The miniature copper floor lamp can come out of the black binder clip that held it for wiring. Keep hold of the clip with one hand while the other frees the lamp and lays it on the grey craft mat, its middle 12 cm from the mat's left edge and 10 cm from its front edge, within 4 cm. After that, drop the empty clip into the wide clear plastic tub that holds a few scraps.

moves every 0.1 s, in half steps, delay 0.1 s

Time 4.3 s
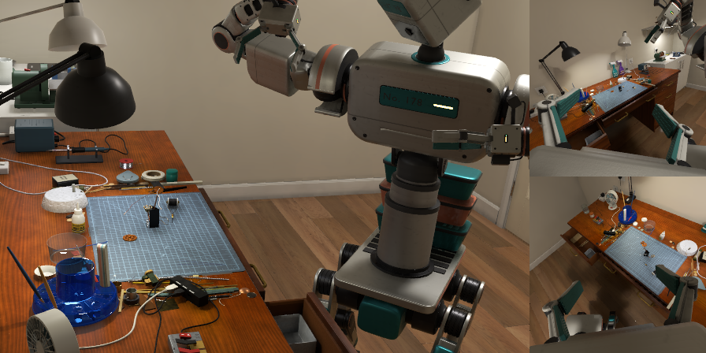C521 R507590679477574436406500534144e481587779 L602609600404514525529538588144e704671602

hold
R488506492
R472516481503502502482
R446532463504504505500
R421546448507506507478
R409558435508508510500
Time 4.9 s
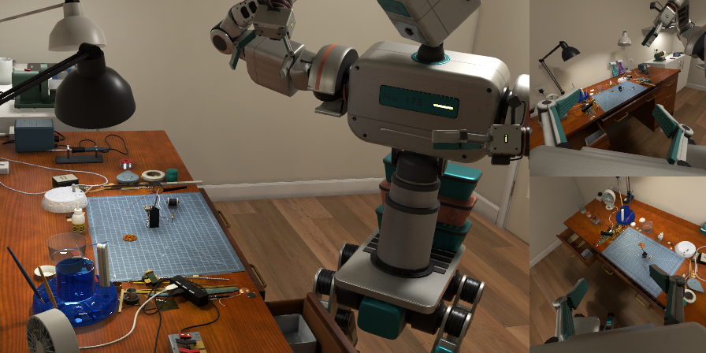C521 R502593675475574438406498535122e480588778 L602609600404514525529538588144e705671602

R403566429508510510480
R408572425508510513500e505454486
R415576422510512514480e517412482
R423582421510512514500e526382469
R431586421510512514500e516386441
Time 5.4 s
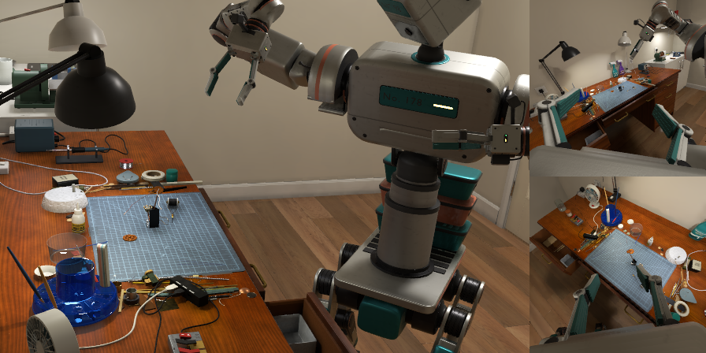C521 R482608660465577446410489542076e480582774 L602609600404514525529538588144e705671602

R437594423511512515484
R442602426511512515500
R447610432512512518492
R451616440512512518500
R456620451514514519500
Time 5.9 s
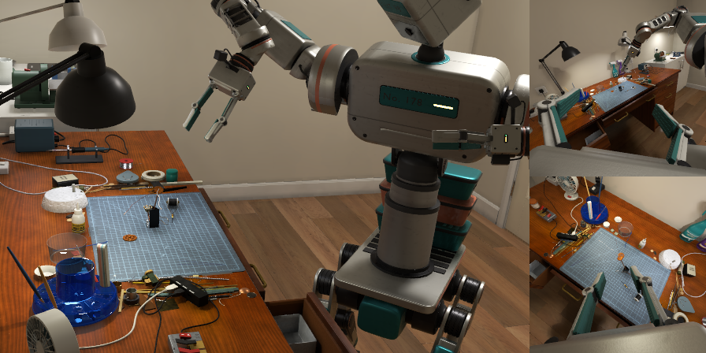C521 R469628645452577458416475548055e481561756 L602609600404514525529538588144e705671602

R459626460514514519500
R466618472514514519500
R476598481511510515500
R485568490508508510500
R493536495
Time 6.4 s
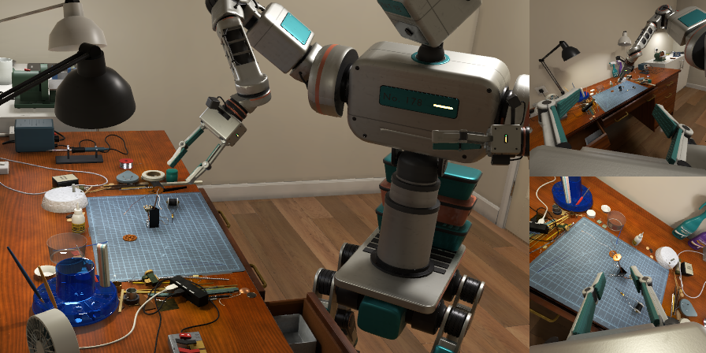C521 R462652638439574471426459553055e479557726 L602609600404515525529538588144e705671602

R497514498
hold
hold
hold
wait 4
R489510498
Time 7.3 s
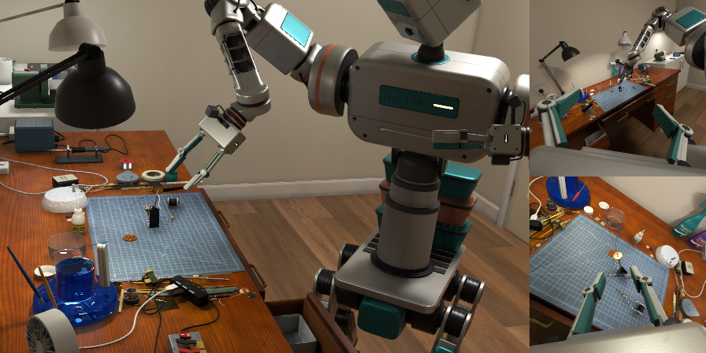C521 R461655638438573472427458553055e479558720 L602609600404514525529538588144e705671602

R475522495500500500493
R458538491
R449548487500502500484
R450552485
R455548484500500500491
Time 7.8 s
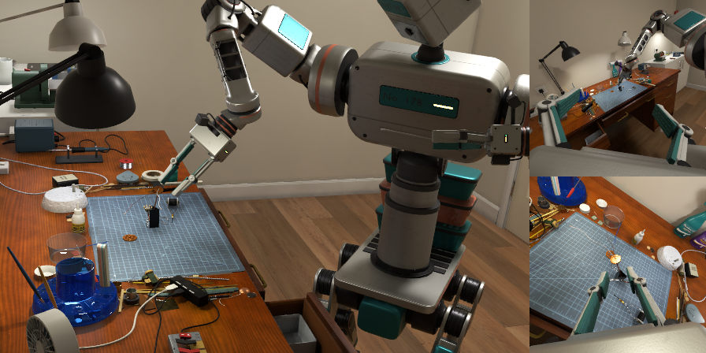C521 R454661636438573473427458554039e477561719 L602609600404514525529538588144e705671602

R461542486
R469534489
hold
R491510496499500502500
R498502499
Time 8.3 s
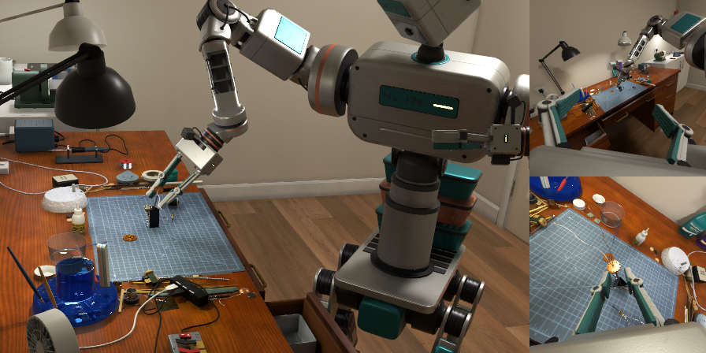C521 R447668634438573473427458554030e474567715 L602609600404514525529538588144e705671602

R500500500500500500470
R500500500500500500500
hold
hold
hold
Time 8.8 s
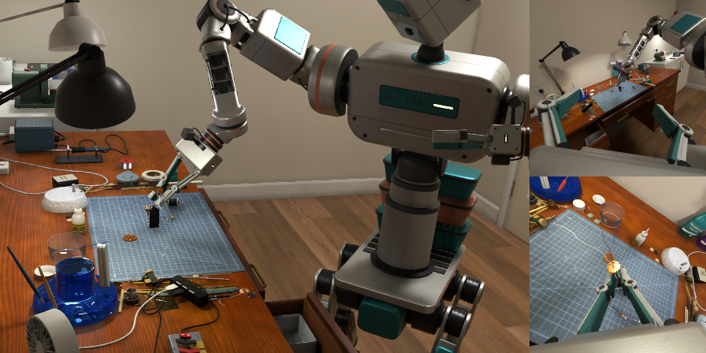C521 R447669634437573473427458554002e474567715 L602609600404514525529538588144e705671602

hold
hold
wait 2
R500480500 L479504498502502497500
R500456500 L455508496506502492489
R506426499499498497500 L420514496510504485500
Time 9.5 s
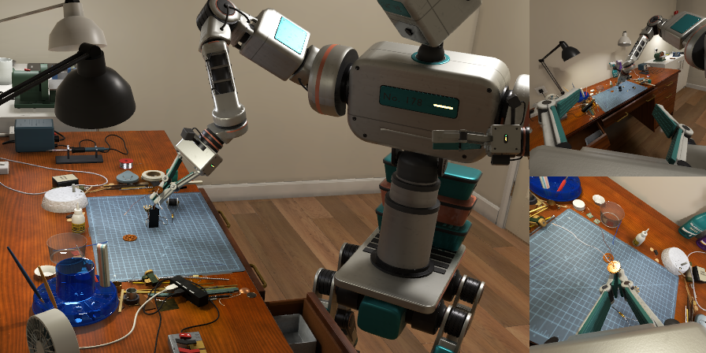C521 R447668634437573473427458554003e474567716 L601609600404515525529537588144e704671601

R514410500499494494500 L397518498512506479480
R536408498497486486500 L382522509514508476500e407462451
R556416497496478478500 L376524522514508476489e396464458
R573424497495472472500 L378526540515508474500e393468468
R584428502494470469500 L383526553516508472489e393466475
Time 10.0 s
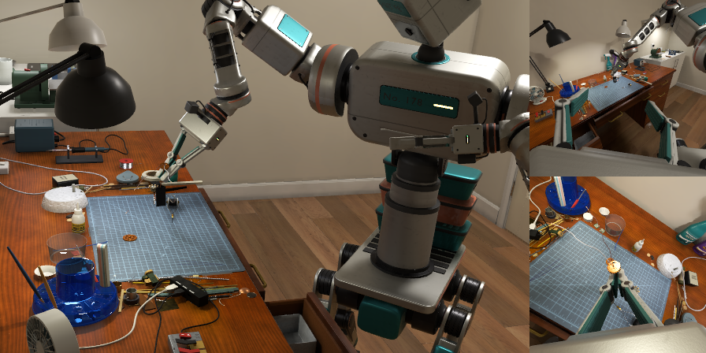C521 R452651633444576468421463550003e476560727 L581613601409525532538525589112e689664592

R592430507494470467500 L388526564516508472500e393466483
R597430513494468467500 L392526569516508472489e392466491
R603430520494468467500 L389528567518508471500e390464497
R607432525493468468500 L384528559518508471490e388460504
R609434529494470469500 L382526552518508471500e388456508
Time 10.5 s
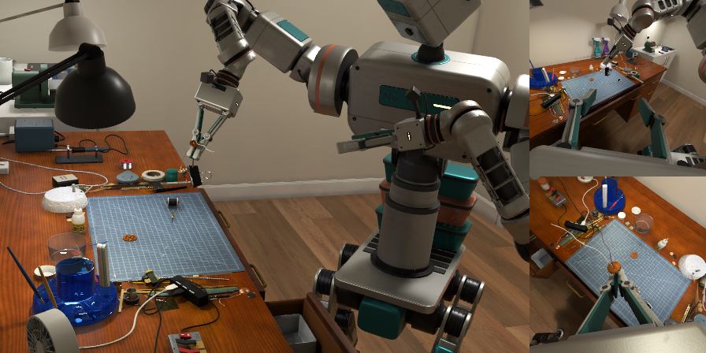C521 R471636635470584455407484532003e477563746 L557618613417537542547506588090e666657589

R605438531496472471500 L379526546516508472500e388452515
R588450527495476475500 L377526542516508472500e388450522
R566462521496482481500 L378526540516508472500
R540480513499488487500 L380526541518508474500
L384524539517508475500
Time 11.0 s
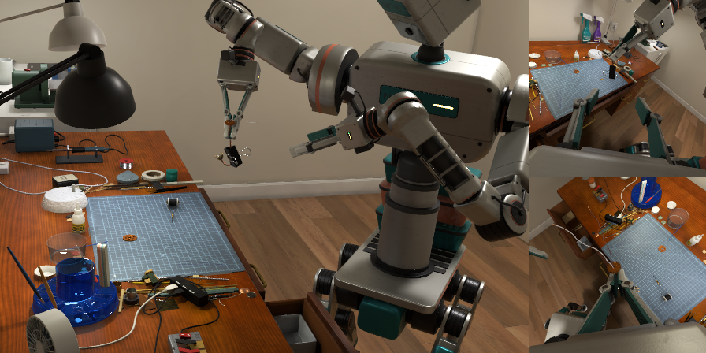C521 R491624641495585448401503514003e476571757 L532624623429547553552484584081e642647592

L402520533514506480500
R502500501 L425514524509504484500
L457508514
hold
hold
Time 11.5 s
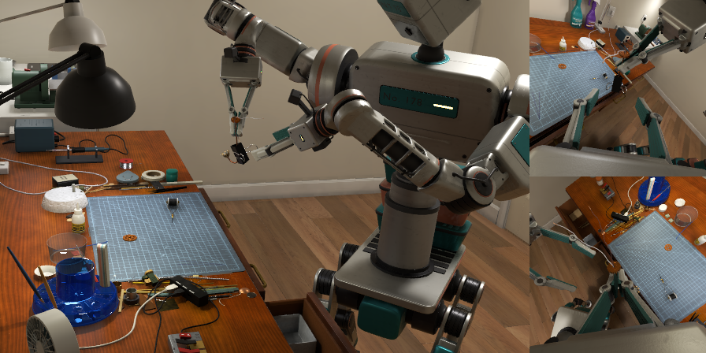C521 R493623642499586448401506512003e476571758 L513627629440552561553469579081e625635598

hold
hold
L500500500
hold
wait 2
L488510511501502498500
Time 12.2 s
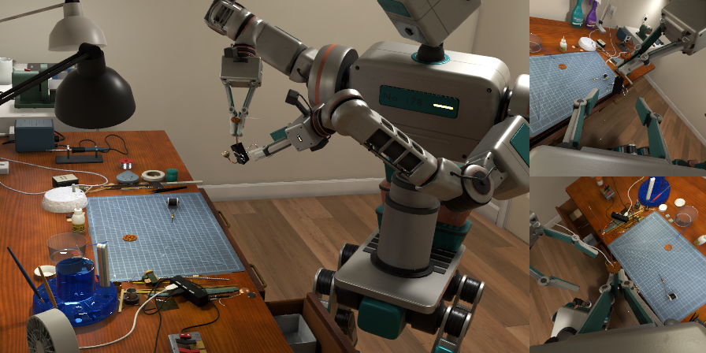C521 R493623642499586448401506512003e476571758 L512628629439552560553469579081e625635599

L476518520501506496500
L476518520e483480508
Le500470486
L498502503e517462468
Le523456463
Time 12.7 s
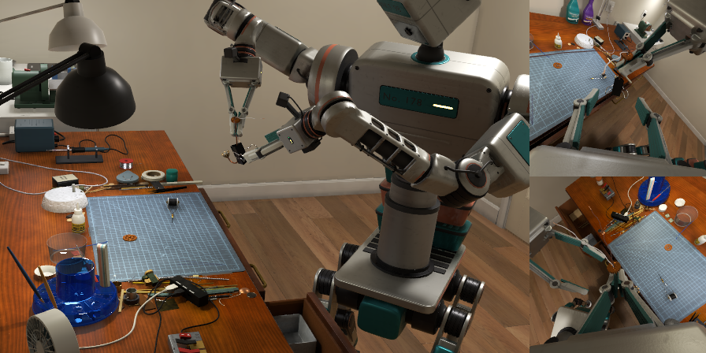C521 R493623642499586448401506512003e476572758 L509630632442553562554468578081e622632600

Le525452464
Le523448467
Le521446469
L500500500500500500493e518444474
L488510511500502500500e501458491
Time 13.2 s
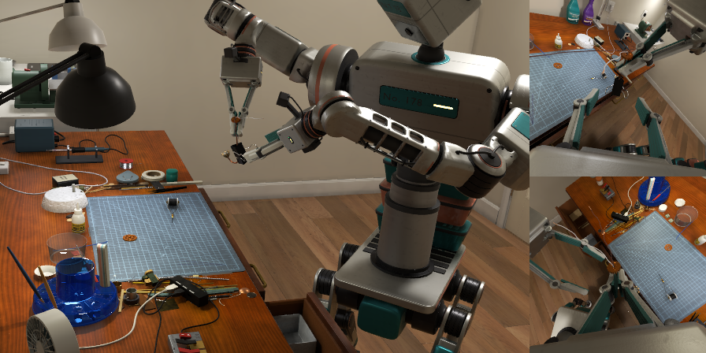C521 R493623642499586448401506512003e476572758 L509630632442553562554468578081e627622592

L472524527500504500488e478476514
L463532536e466496528
L466530535e465508530
L477522526
L488512514500500500500
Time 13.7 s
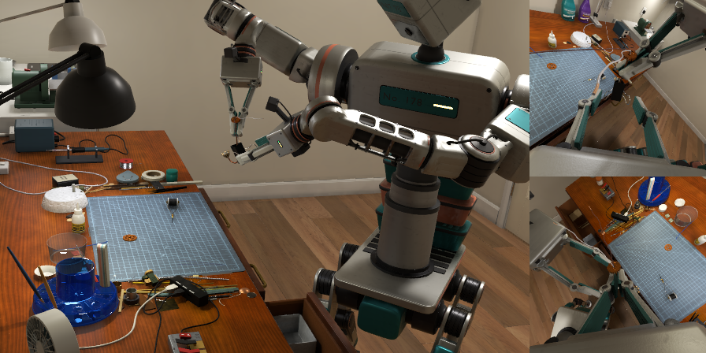C521 R493623642499586449401506512003e476571758 L504635637444553563556468577068e624617594

L495504504
L499500502498500499484
hold
L500500500500500500500
L500500500
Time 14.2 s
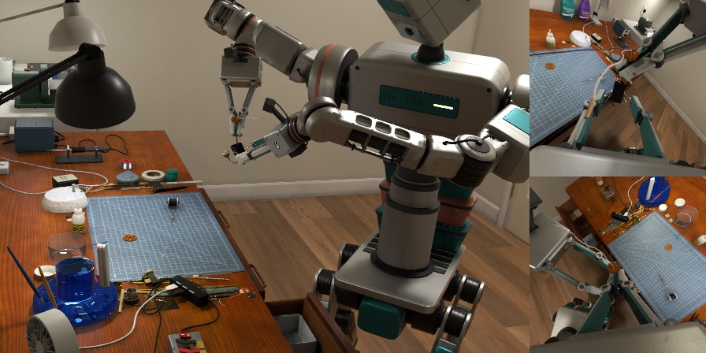C521 R493623642499586449401506512003e476572758 L503636639444553563555468577055e622618596

L500500500500500500490
L500500500500500500490
L500500500500500500490
L500500500500500500490
L500500500500500500490
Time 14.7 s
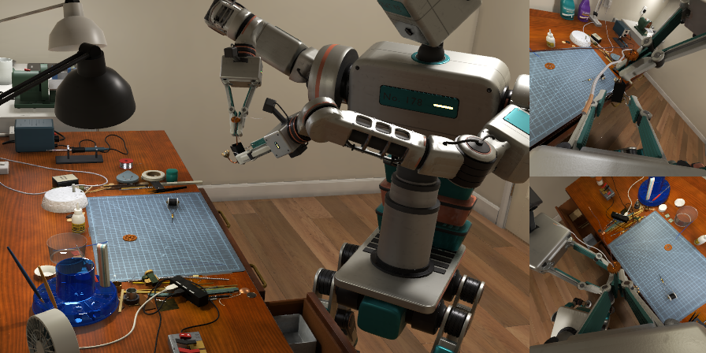C521 R493623642499586449401506512002e476571758 L503636638444553563555468577051e622618596

hold
L499500502500500500490
L499500502500500500490
L499500502500500500490
L499500502500500500490
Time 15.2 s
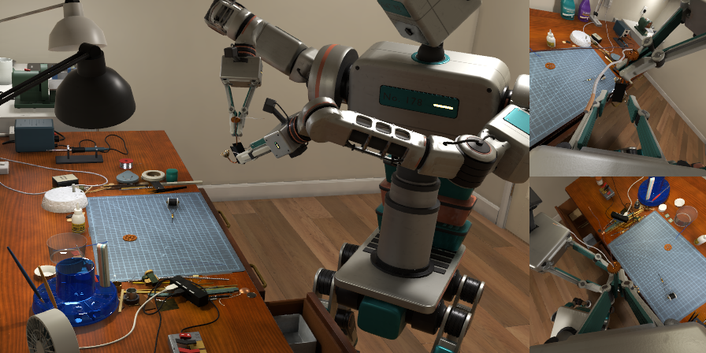C521 R493623642499586449401506512002e476571758 L503636638444553563555468577044e622618596

L499500502500500500490
L499500502500500500490
hold
hold
R487486508
R470474518
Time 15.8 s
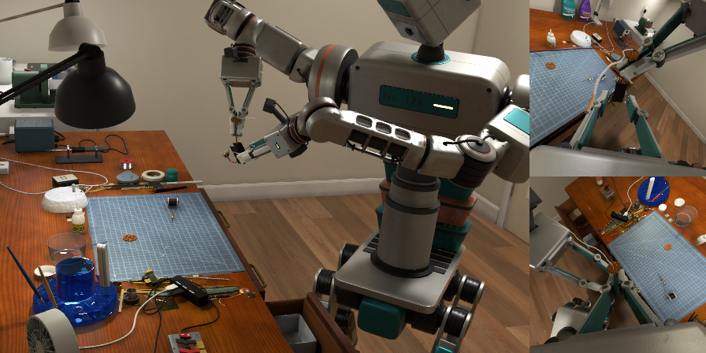C521 R493623642499586449401506512002e476571758 L503636638443553563555468577041e622618596

R448460527498504499500
R438458527499508494500
R445476513501518488500
R461498497500528483500
R476520486500536478500
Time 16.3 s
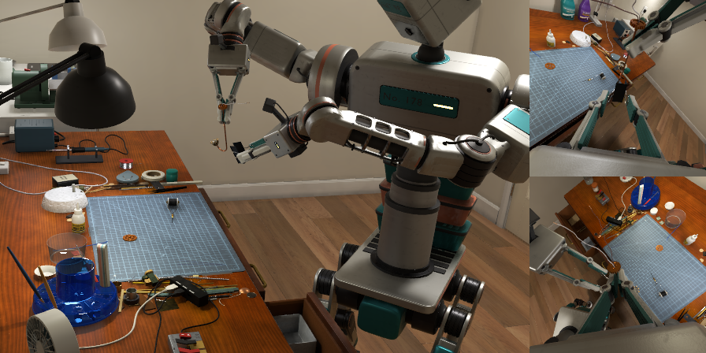C521 R484617646500585448402509515003e476577763 L503636639444553563555468577041e622618596

R483528479498540474500
R486532478498542474500
R489532478496542473500
R489532478498540474500
R489532478496540473500e491510484 L500498500500500500510
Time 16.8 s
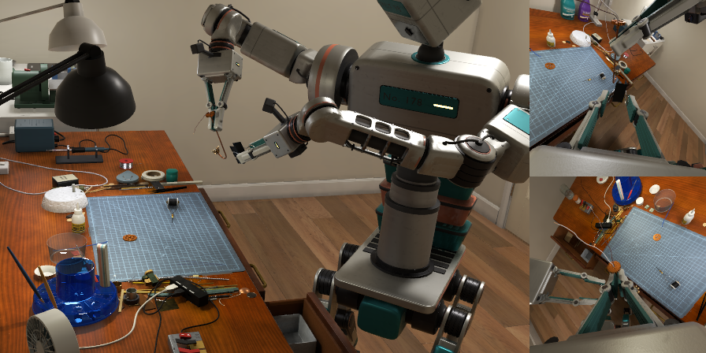C521 R480622642500585447413526542002e475577760 L502636639444553563555468577041e622618596

R487532477496540473500e491510484
R488534475496542473500e491508484 L500500500
R490532476498540474500e492504483 L502500501500500500490
R490532476498540474500
R489532478498540474500
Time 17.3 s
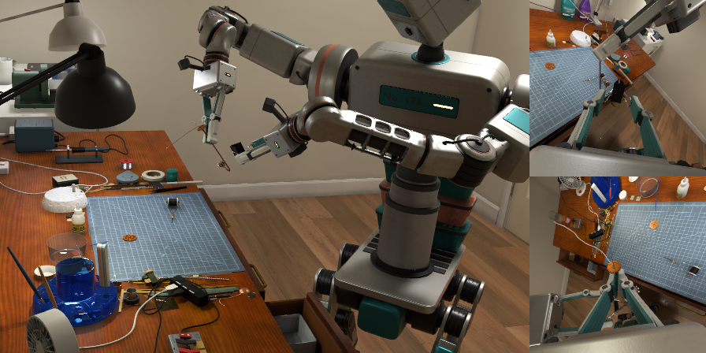C521 R477629637501584446435542564002e473578757 L502636639444553563555468577055e622618596

R489534478496542473500
R487532477496542473500
R487532477496540473500
R487532477496540473500
R489534478499540473500
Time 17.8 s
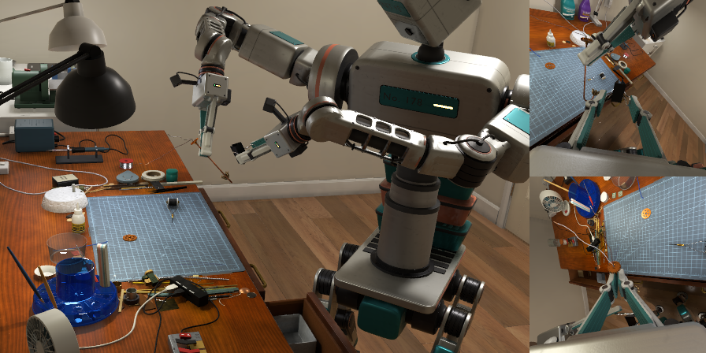C521 R475635632501583444466552578002e472578753 L503636639444554563555468577050e622618596

R489534478499540473500
R490532476498540474500
R489532478496542473500
R489532478496542473500
R489532478496540473500
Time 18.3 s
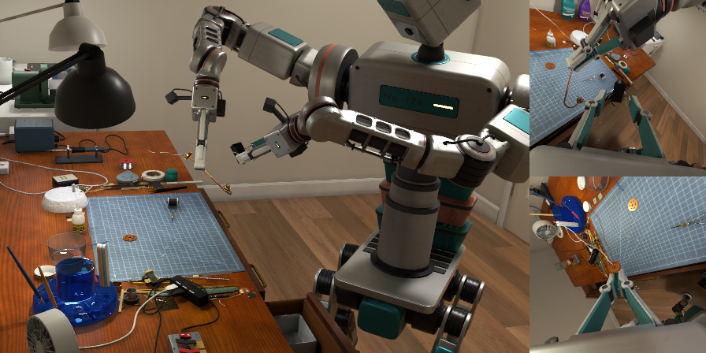C521 R472642627500582443501557582002e471577748 L503636639444554563555468577050e622618596

R488532475498540474500
R488532475498540474500
R487532477498542474500
R489534478496540473500
R489534478496540473500
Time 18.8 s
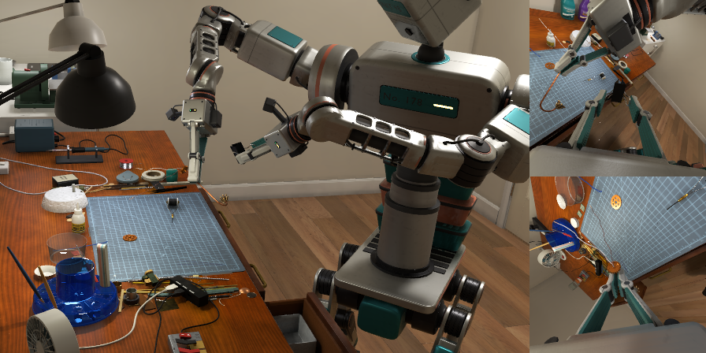C521 R470649622499582442535554576002e470577742 L503636639444554563555468577050e622618596

R489532478496540473500
R489532478496542473500
R487532477496542473500
R489540478498540474500
R489566480499534477500e490522464
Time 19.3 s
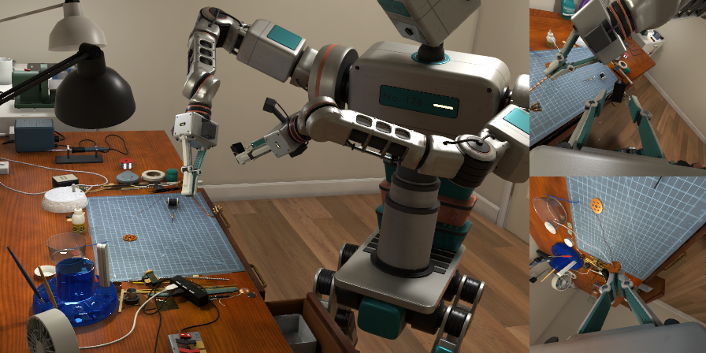C521 R467656618497581441566546560002e469577736 L503636639444554563555468577050e622618596

R493594485500526483500
R496610492
R499608497499506494500
R500588500498502499500
R500566500498500499520
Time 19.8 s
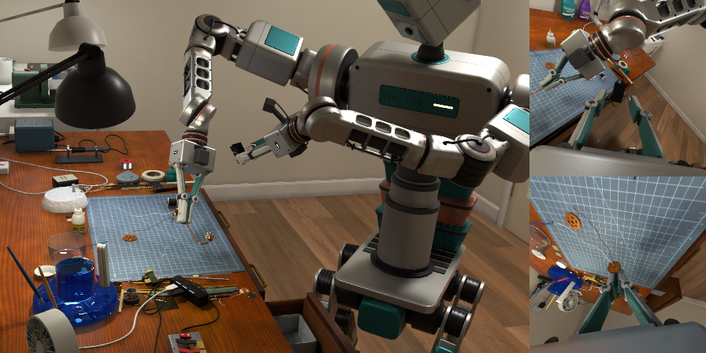C521 R466674615497581442580537547002e467582728 L503636639444554563555468577050e622618596

R500538500
R500518500500500500500
hold
L500500500
hold
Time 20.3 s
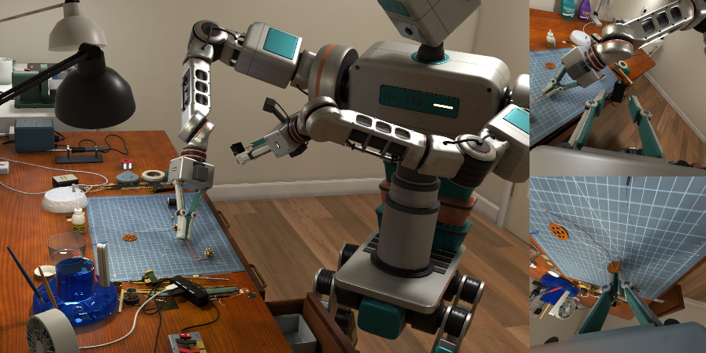C521 R466683615497581441580537547002e467585725 L503636639444553563555468577050e622618596

hold
hold
hold
hold
hold
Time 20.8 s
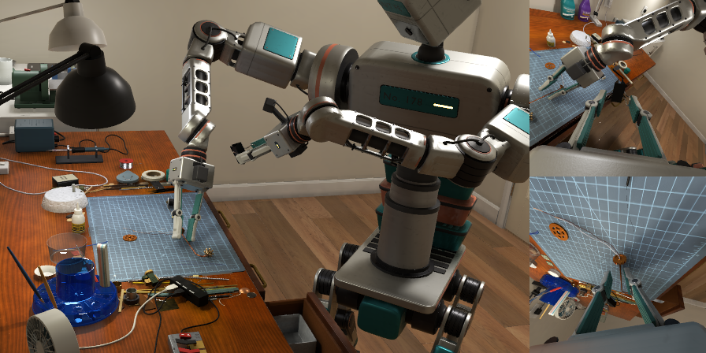C521 R466683615497581441580537547026e467585725 L503636639444553563555468577050e622618596

R508480506500500500508 L499502497
R515456510500500500519 L500506493
R526426515 L500510490501498503500
R532412520501496503513 L500514486
R534418518500484510500 L500518483499496504500
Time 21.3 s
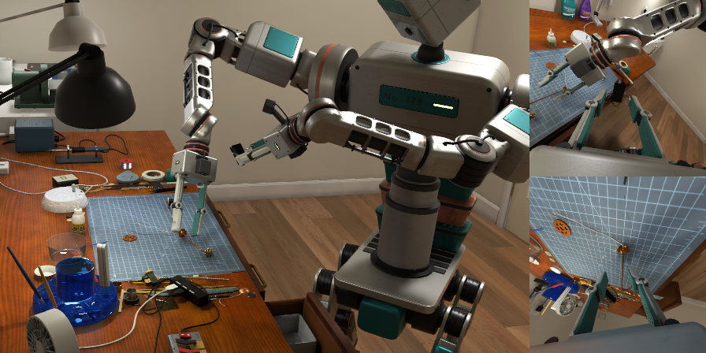C521 R468677616497581441580537547045e467583728 L503636638443553563555468577050e622618596

R529436518502472518500 L499522477
R525456517501464523500 L498526474498494503500
R520468514503462524500 L498528472499494504500
R518476512503460524500 L499530470499494504500
R518476512502460526500 L499532470499494504500
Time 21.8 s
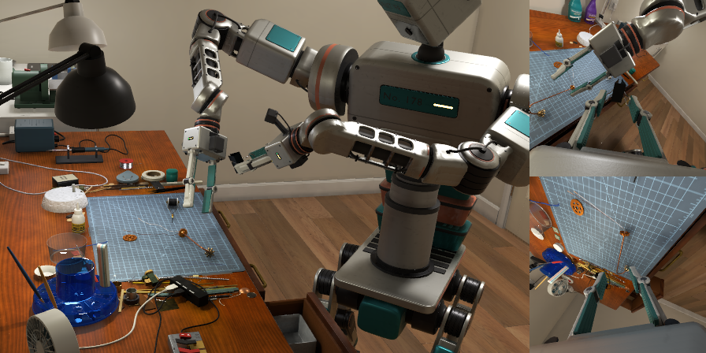C521 R474664620498581441565546560050e469578736 L502641633440552561554470579050e625622594

R518478512502460526500 L498532467499494504500
R517478514500460524500 L497532469498494506500
R517478514502460526500 L497532469498494506500
R517478514502460526500 L499532470498494506500
R516476511502460526500 L499530470498494503500
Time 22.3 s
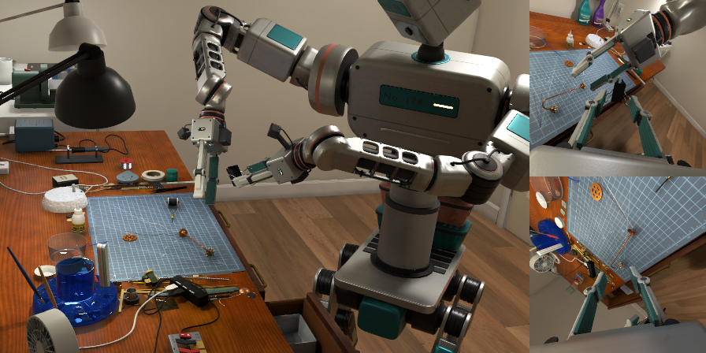C521 R477659623500581441536555576050e470576739 L502648627436550558551472581050e627627593

R516478511502460526500 L499528470498494503500
R515478513502460526500 L499526473498494503500
R515478513500460524500 L498524474499494504500
R515478513501460523500 L499520480
R516478511503460524500 L499516484501496503500
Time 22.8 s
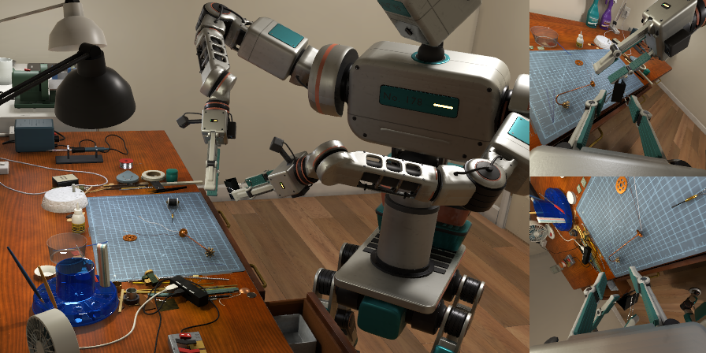C521 R481654625502582442502558582050e471574743 L502654621432549554549475584050e630631593

R515478510502460526500 L499512487
R516478511502460526500 L500510490499498502500
R515478513502460526500
R515478513502460526500
R515478513502460526500
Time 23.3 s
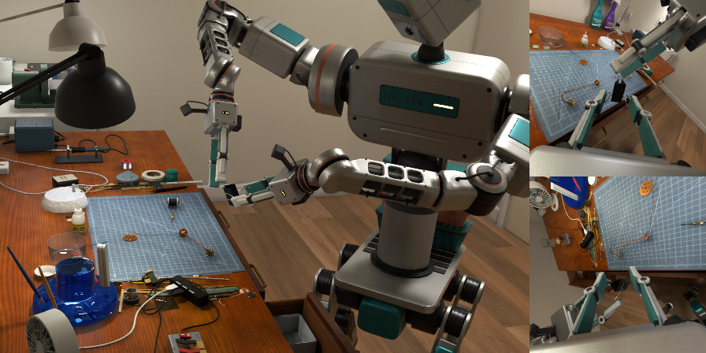C521 R484650628503583444468554578050e472572745 L501656618430548553548476584050e631633593

R518478512502460526500
R519478515500460524500
R519478515500460524500
R517478514500460524500
R517480514503462524500
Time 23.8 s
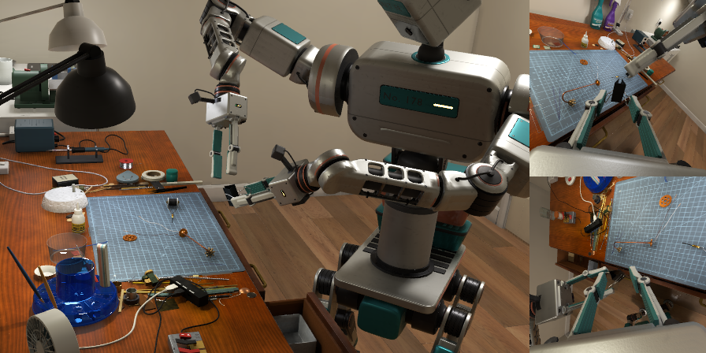C521 R487645631504584446438545564050e474570747 L501656618430548553548476585050e631633593

R515482510502468521500
R512486508501476516500
R507492505500484510500
hold
hold
